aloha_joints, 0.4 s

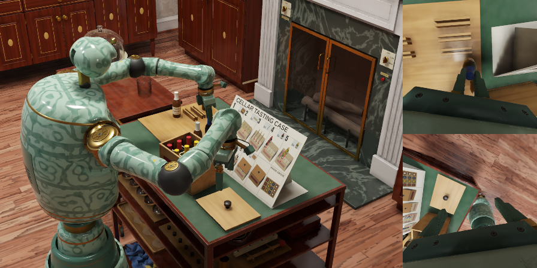R joints 121 75 -101 113 -122 120 -137, 420 -382 1040, 0 0 -100, -72 -70 0, 110. L joints 96 23 -94 57 115 -93 51, 654 193 916, 12 -2 -99, -21 -98 0, 18. Torso joints 292. Base. Camera -286 -1653 2072, 38 77 -51, 90 -44 0
[1.681, 0.398, -1.649, 0.999, 2.016, -1.615, 0.884, 0.17, 2.114, 1.315, -1.758, 1.978, -2.123, 2.103, -2.394, 1.00, 0.292, 0.000, 0.000, 0.000]

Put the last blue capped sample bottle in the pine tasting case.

[1.770, 0.408, -1.638, 1.023, 2.104, -1.723, 0.938, 0.00, 2.114, 1.316, -1.758, 1.979, -2.123, 2.103, -2.394, 1.00, 0.292, 0.000, 0.000, 0.000]
